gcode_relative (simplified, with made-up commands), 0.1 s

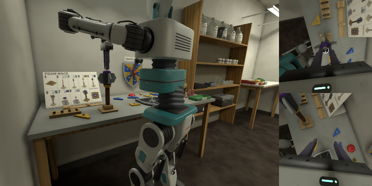R 463 -135 1019, 26 29 -92, 75 -66 0, 75. L 428 134 1078, -1 0 -100, 96 -28 -1, 27. Base. Camera -383 644 1100, 67 -71 -21, -72 -69 3

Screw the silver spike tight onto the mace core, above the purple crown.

T2 G91 G1 X-0.1 Y0.0 Z-0.9 A0.0 B0.0 C0.0 S19.4
